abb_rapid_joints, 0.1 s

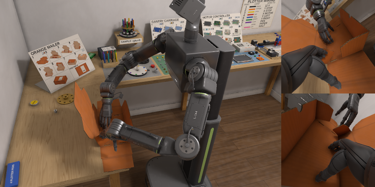R joints 48 32 -73 93 68 -49 -23, 472 -24 862, 1 1 -100, 27 96 1, 81, tips 12 -10 103, 18 88 104, 4 93 103, -10 93 100, -24 91 84. L joints 32 47 -42 101 78 -64 -41, 481 177 913, 3 0 -100, -31 95 -1, 81, tips 13 11 103, 18 -92 103, 3 -89 105, -10 -90 102, -23 -88 86. Torso joints 799. Base. Camera 522 986 1769, -18 -80 -57, -98 22 1
T_ROB_R: MoveAbsJ [47.9,32.5,-73.0,93.1,68.4,-48.9,-22.8], vmax, fine, tool0;
T_ROB_R: g_MoveTo 80.6;
T_ROB_R: Set_thumb [12.2,-9.9,103.0];
T_ROB_R: Set_index [17.6,87.5,104.1];
T_ROB_R: Set_middle [4.0,92.9,102.6];
T_ROB_R: Set_ring [-10.3,92.8,100.3];
T_ROB_R: Set_little [-23.7,90.7,83.9];
T_ROB_L: MoveAbsJ [31.9,47.3,-42.0,100.6,77.5,-63.9,-41.4], vmax, fine, tool0;
T_ROB_L: g_MoveTo 80.6;
T_ROB_L: Set_thumb [12.8,10.8,103.2];
T_ROB_L: Set_index [18.0,-92.3,103.0];
T_ROB_L: Set_middle [2.8,-89.1,105.4];
T_ROB_L: Set_ring [-10.3,-89.9,102.4];
T_ROB_L: Set_little [-23.4,-87.5,85.9];
Set_torso [799.5];
Set_base [0.0,0.0,0.0];

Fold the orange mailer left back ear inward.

T_ROB_R: MoveAbsJ [47.6,32.1,-73.3,92.0,68.6,-48.7,-23.4], vmax, fine, tool0;
T_ROB_R: Set_thumb [12.2,-8.9,103.0];
T_ROB_R: Set_index [17.6,89.0,104.0];
T_ROB_R: Set_middle [3.0,91.0,104.7];
T_ROB_R: Set_ring [-10.3,92.6,100.3];
T_ROB_R: Set_little [-23.9,91.2,83.5];
T_ROB_L: MoveAbsJ [32.7,43.0,-44.5,101.3,71.4,-63.7,-32.9], vmax, fine, tool0;
T_ROB_L: Set_thumb [13.0,10.3,103.3];
T_ROB_L: Set_index [18.0,-90.3,104.0];
T_ROB_L: Set_middle [3.2,-89.5,105.3];
T_ROB_L: Set_ring [-10.4,-90.7,102.5];
T_ROB_L: Set_little [-23.7,-88.5,85.8];
Set_base [0.0,0.1,0.0];
